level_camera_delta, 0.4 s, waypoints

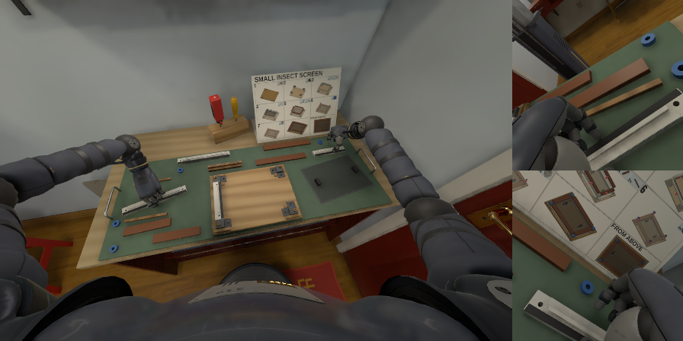R 349 581 550, 0 100 0, -19 0 98, 21, tips 15 22 124, 15 73 126, 6 43 74, -10 40 66, -21 39 59. L -395 612 292, 0 100 0, -43 0 90, 23, tips 15 -20 124, 15 -73 126, 6 -43 74, -10 -40 66, -21 -39 59. Base. Head 0 55. Camera 1456, 0 82 57, 100 0 0

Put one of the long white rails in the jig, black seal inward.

R500500500500500500501t500500500i500500500m500500500r500500500l501499499 L500501500500500500492t500494500i500508500m500500500r500500499l500500499 B500500500
